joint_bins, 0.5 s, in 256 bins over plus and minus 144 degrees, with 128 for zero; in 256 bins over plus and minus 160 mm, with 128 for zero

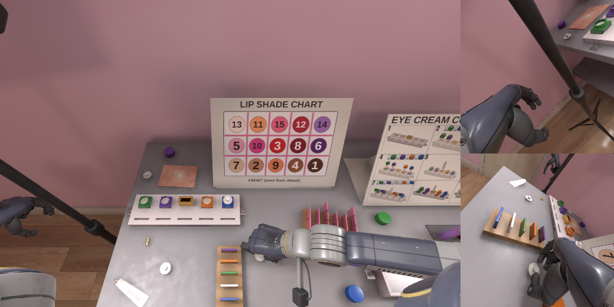R joints 72 63 -143 123 28 -33 11, 243 -82 10, 0 0 -100, 36 93 0, 11, tips 17 28 106, 18 66 108, 6 43 74, -10 40 66, -21 39 60. L joints -68 -51 102 77 80 -68 -58, 324 558 43, 0 0 -100, -98 20 0, 45, tips 15 -17 124, 24 -77 126, 6 -77 125, -10 -41 66, -21 -39 59. Torso joints 608. Base. Head 0 53. Camera 106 1 662, 61 0 -80, 0 -100 0

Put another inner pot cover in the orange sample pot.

128 128 128 127 128 129 128 18 128 130 128 128 124 127 128 128 128 128 128 128 128 128 128 128 128 128 128 128 128 128 121 128 128 128 128 128 128 128 128 128 128 128 128 128 128 128 128 128 128 128 128 128
